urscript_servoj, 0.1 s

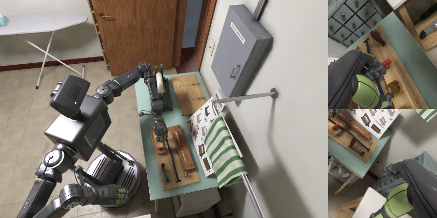R joints 95 82 -58 130 -76 82 -162, 340 -258 292, 1 0 -100, 82 57 1, 96, tips 15 -12 123, 21 106 124, 4 106 125, -13 107 122, -28 104 102. L joints 89 69 -97 125 85 -47 1, 396 183 96, 0 1 -100, -56 83 1, 41, tips 15 -19 124, 21 -74 125, 4 -75 125, -12 -75 122, -27 -77 109. Torso joints 449. Base. Camera 595 -357 1212, -17 56 -81, 94 34 3
servoj([1.6616, 1.4304, -1.0086, 2.2766, -1.3198, 1.4243, -2.8246]) # right
rq_move(0) # right
set_thumb([0.015, -0.012, 0.123]) # right
set_index([0.021, 0.106, 0.124]) # right
set_middle([0.004, 0.106, 0.125]) # right
set_ring([-0.013, 0.107, 0.122]) # right
set_little([-0.028, 0.104, 0.102]) # right
servoj([1.5491, 1.2043, -1.6853, 2.1838, 1.4756, -0.8255, 0.0102]) # left
rq_move(147) # left
set_thumb([0.015, -0.019, 0.124]) # left
set_index([0.021, -0.074, 0.125]) # left
set_middle([0.004, -0.075, 0.125]) # left
set_ring([-0.012, -0.075, 0.122]) # left
set_little([-0.027, -0.077, 0.109]) # left
set_torso([0.449])
set_base([0.000, 0.000, 0.0000])

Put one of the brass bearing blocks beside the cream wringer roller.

servoj([1.5044, 1.2156, -1.7017, 2.1858, 1.4297, -0.7789, 0.0065]) # left
rq_move(146) # left
set_middle([0.004, -0.074, 0.125]) # left
